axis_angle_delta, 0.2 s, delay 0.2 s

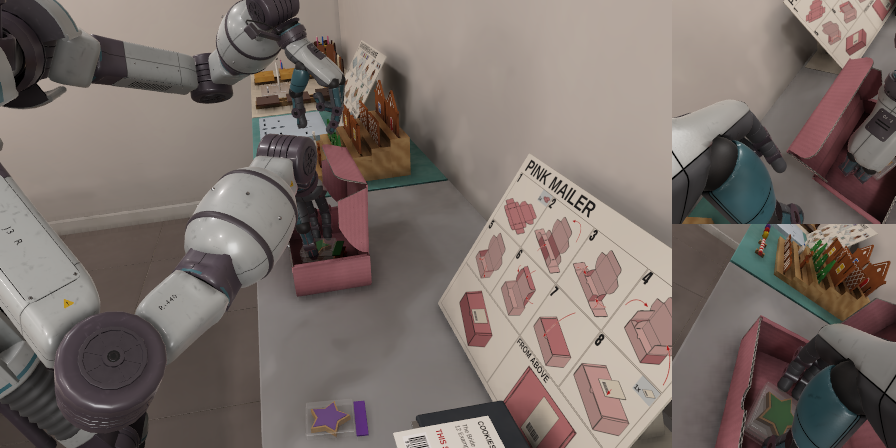R 579 -26 47, 11 -4 -99, 31 95 0, 55, tips 21 17 153, 30 93 154, 6 93 154. L 618 111 256, -15 8 -99, -87 46 17, 26, tips 22 -26 153, 22 -90 155, 8 -54 93. Base. Camera 518 -1003 571, 10 89 -45, 99 -15 -9

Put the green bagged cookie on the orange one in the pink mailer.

right position: 0.0 0.0 0.0; rotation: -0.67 -0.74 0.02 0.1; gripper: 6.2; thumb: 0.0 -0.5 0.0; index: 0.0 0.4 0.0; middle: 0.0 0.4 0.0
left position: 0.0 0.0 0.0; gripper: 2.5; thumb: 0.0 0.0 0.0; index: 0.0 0.0 0.0; middle: 0.0 -0.1 0.0
base: 0.0 0.0 0.0
